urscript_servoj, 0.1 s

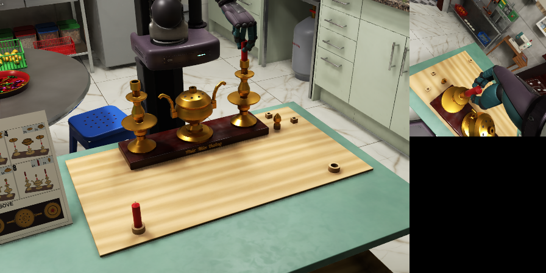R joints 25 -8 38 127 21 24 -21, 415 129 306, -1 1 -100, 94 34 0, 14, tips 15 29 124, 24 60 126, 6 56 126, -10 43 56, -22 41 51. Torso joints 729. Base. Camera 1680 -517 809, -80 32 -50, 39 92 -3
servoj([0.4323, -0.1366, 0.6684, 2.2132, 0.3603, 0.4145, -0.3666])
rq_move(219)
set_thumb([0.015, 0.029, 0.124])
set_index([0.024, 0.060, 0.126])
set_middle([0.006, 0.056, 0.126])
set_ring([-0.010, 0.043, 0.056])
set_little([-0.022, 0.041, 0.051])
set_torso([0.729])
set_base([0.000, 0.000, 0.0000])

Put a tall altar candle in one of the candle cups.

servoj([0.4353, -0.1988, 0.6599, 2.1244, 0.3490, 0.5528, -0.3249])
rq_move(193)
set_thumb([0.015, 0.023, 0.124])
set_index([0.024, 0.067, 0.126])
set_middle([0.006, 0.065, 0.126])
set_ring([-0.010, 0.043, 0.057])
set_little([-0.022, 0.041, 0.052])
set_base([0.000, 0.000, -0.0004])
